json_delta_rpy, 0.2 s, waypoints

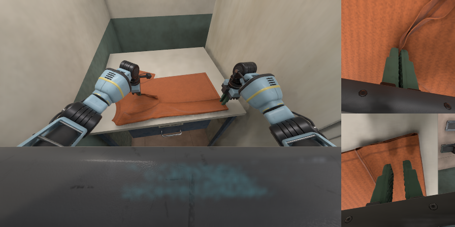R 551 -310 195, -2 11 -99, -99 -15 1, 16. L 638 203 178, 22 3 -97, -97 -13 -22, 2. Base. Head 0 54. Camera 93 0 715, 58 0 -81, 0 -100 0

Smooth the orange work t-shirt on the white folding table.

{"right": {"position": {"x": 13.1, "y": 2.2, "z": 7.0}, "rotation": {"roll": 1.5, "pitch": -2.0, "yaw": 0.0}, "grip": 0.23}, "left": {"position": {"x": 7.1, "y": 1.0, "z": 0.4}, "rotation": {"roll": 0.2, "pitch": -1.8, "yaw": 0.0}, "grip": 0.20}, "base": {"forward": -0.2, "left": 0.0, "turn_left": 0.0}, "head": {"pan": 0.1, "tilt": 0.0}}
